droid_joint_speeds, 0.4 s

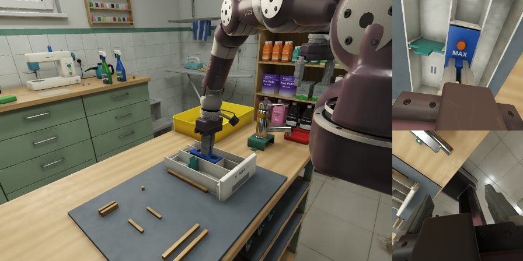R joints 35 4 21 132 1 23 4, 267 -334 307, 1 0 -100, -65 -76 -1, 94. L joints -31 76 3 65 -10 37 39, 498 -45 86, 3 11 -99, -1 -99 -11, 11. Torso joints 876. Base. Camera 59 506 473, 61 -69 -40, -76 -65 -3

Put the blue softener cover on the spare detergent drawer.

[0.00, 0.00, 0.00, 0.00, 0.00, 0.00, 0.00, 0.00, 0.05, 0.02, 0.00, -0.02, 0.20, -0.03, -0.21, 1.00, 0.000, 0.000, 0.000, 0.000]
